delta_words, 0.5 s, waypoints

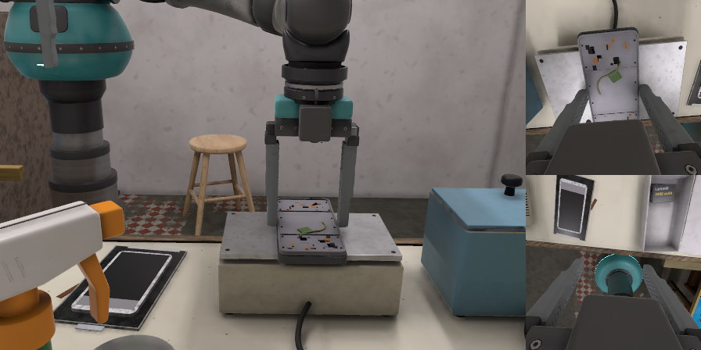R -298 54 593, 0 100 0, -100 0 -1, 80. L 55 225 525, 0 100 -1, -100 0 1, 71. Camera 323, 0 32 95, 100 -1 0

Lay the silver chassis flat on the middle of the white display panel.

R right 0 L right 0 close 8
